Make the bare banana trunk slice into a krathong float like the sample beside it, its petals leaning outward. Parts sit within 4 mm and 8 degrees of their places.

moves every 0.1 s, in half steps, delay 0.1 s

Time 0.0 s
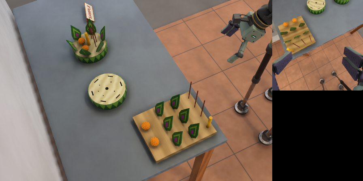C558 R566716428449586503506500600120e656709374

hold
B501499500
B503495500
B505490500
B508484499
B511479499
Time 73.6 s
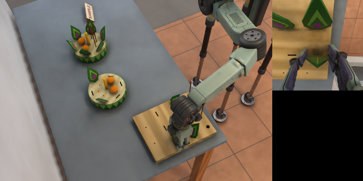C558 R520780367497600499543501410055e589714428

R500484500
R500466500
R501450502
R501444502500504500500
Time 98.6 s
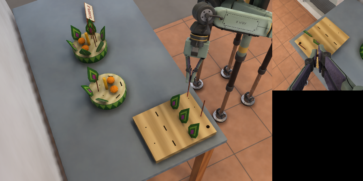C558 R531737413482583448405500532003e628718448

R400462525498522501500
R396470520500522503500
R394478514500522503500
R391482509500522503500
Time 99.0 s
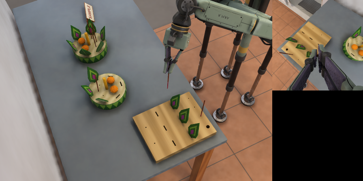C558 R510729418474583451411499546003e613709439

R388488506500520503500
R388490503500520503500
R392496501498518501500
R390502499498518501500
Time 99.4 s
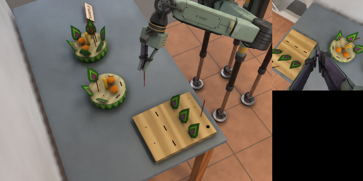C558 R487727419467583456419499559003e594705432

R389510501500516503500
R392516501500516503500
R394524504498514504500
R398532506498514504500
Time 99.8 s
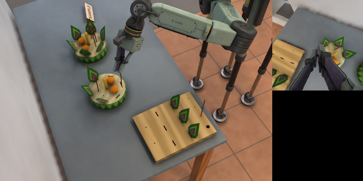C558 R464729419461583460426498568003e575704429

R409542510498512501500
R427548511498508501500
R451548508500504503500e461530495
R469546506
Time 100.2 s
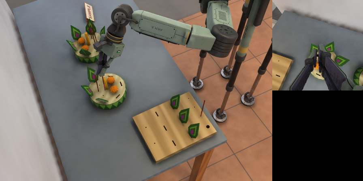C558 R446737422458582462432498573003e559707428

R487544503500502500500
R496536501
R500522500
hold
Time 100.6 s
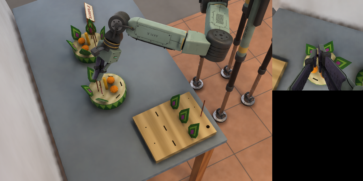C558 R443746422457582462432498574003e556712427

hold
hold
R501506502
R501512502
R501514502
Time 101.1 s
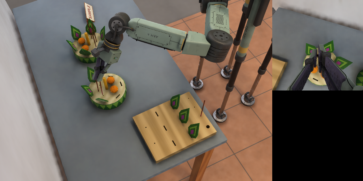C558 R443746423457582463432498574003e556712427

R500512500
R500512500
R500510500
R500506500
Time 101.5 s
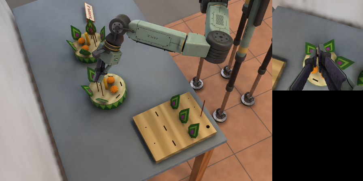C558 R443749423457582462432498574003e556714427

hold
hold
R500510500
R500520500501500502500
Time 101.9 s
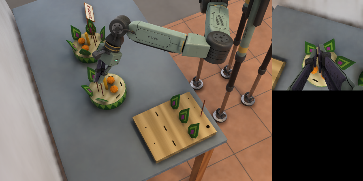C558 R443750423457582462432498574003e556714427

R500522500
R500518500
hold
hold
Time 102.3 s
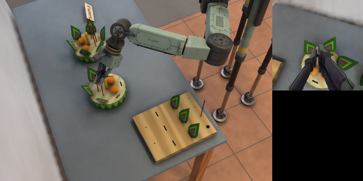C558 R443754423457582463432498574003e557716426

hold
R500502500500500500512
hold
hold
hold
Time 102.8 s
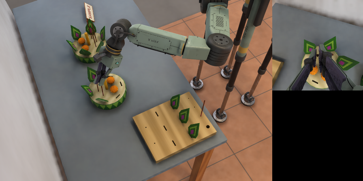C558 R443754423457582463432498574009e557716426

hold
hold
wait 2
R502484499
R502466499
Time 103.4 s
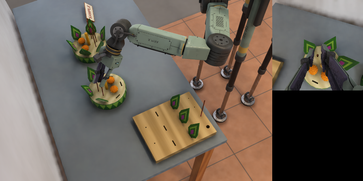C558 R443754423457582463432498574018e557716426

R503450500
R504448502
R506452501
R513458497500498500500
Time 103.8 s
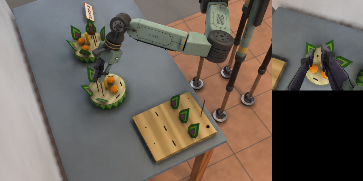C558 R444745423457582463432498574018e557712427

R531458494500496500500
R548454490500494500500
R569454484500490500500
R587456478500486497500
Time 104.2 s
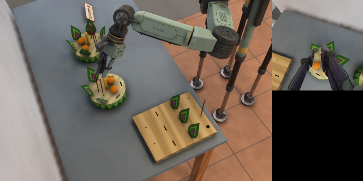C558 R450736422457582462431498572018e562708428

R597462475500484497500
R602470474502484499503
R604478474502484499500
R606482473500482497500
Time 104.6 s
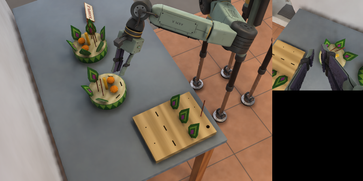C558 R469728417462582458423498564020e577704429

R605486472500482497500
R605492472500482497500
R606498470502482499500e579518520
R606500470502482499500
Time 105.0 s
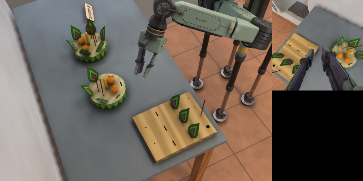C558 R491724411468583453416498554021e595704433

R606504470500482497500
R603510470500482497500
R603516470500482497500
R605522469502482499500
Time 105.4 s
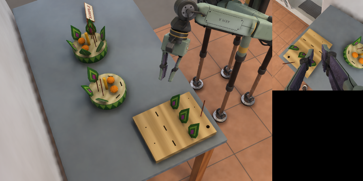C558 R513725405475583450410499543021e612709439

R601528470502482499500
R596534471500482497500
R587544475500482497500
R571548480500484500500
